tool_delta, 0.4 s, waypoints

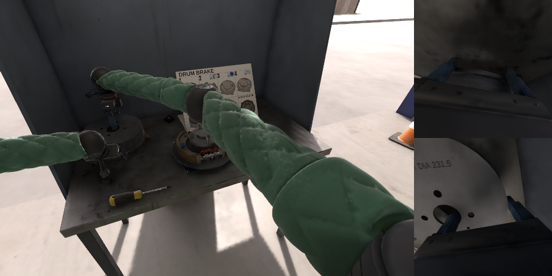R -428 502 809, 0 100 0, -19 0 98, 97. L -388 560 606, -11 82 56, -98 0 -20, 110. Base. Head -29 36. Camera 1400, 1 60 80, 100 -1 0

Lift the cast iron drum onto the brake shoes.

R502488485500501499490 L475499489499496500500 B500500500 E501500
